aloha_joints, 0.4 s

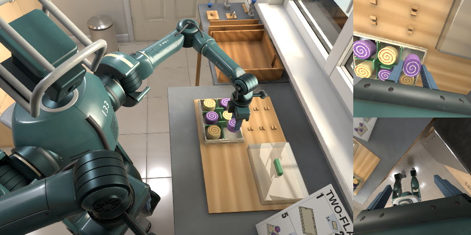R joints 152 35 -119 95 -42 99 -129, 378 -173 423, 0 0 -100, 0 -100 0, 110. L joints 108 82 -117 105 -90 81 -123, 391 441 95, 0 0 -100, 57 -82 0, 45. Torso joints 426. Base. Camera 541 -261 947, -33 55 -77, 86 52 0
[1.892, 1.435, -2.046, 1.830, -1.565, 1.409, -2.154, 0.41, 2.650, 0.614, -2.070, 1.660, -0.728, 1.725, -2.253, 1.00, 0.426, 0.000, 0.000, 0.000]

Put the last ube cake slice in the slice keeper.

[1.862, 1.433, -2.058, 1.822, -1.579, 1.372, -2.157, 0.40, 2.650, 0.613, -2.070, 1.660, -0.728, 1.725, -2.254, 1.00, 0.426, 0.000, 0.000, 0.000]
